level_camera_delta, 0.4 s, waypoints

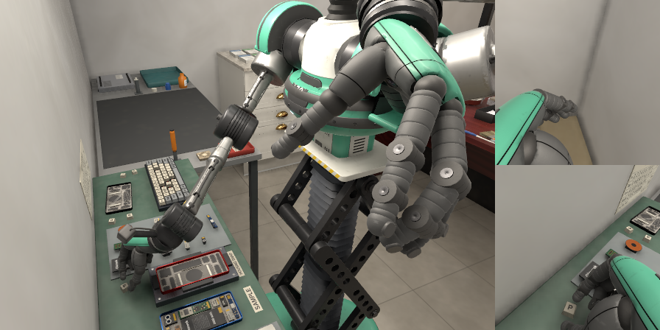R -278 593 542, -32 90 -29, -67 0 75, 14, tips 15 26 125, 15 67 125, 7 43 74, -10 40 66, -21 40 59. L 53 126 205, -65 68 -34, -42 5 91, 96, tips 15 12 123, 21 -106 124, 4 -106 125, -13 -107 122, -28 -104 102. Base. Camera 626, -1 49 87, 100 2 0

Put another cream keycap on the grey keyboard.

R489518505499501500497t500502500i500498500m500500500r500500500l500500500 L500500500 B500500500
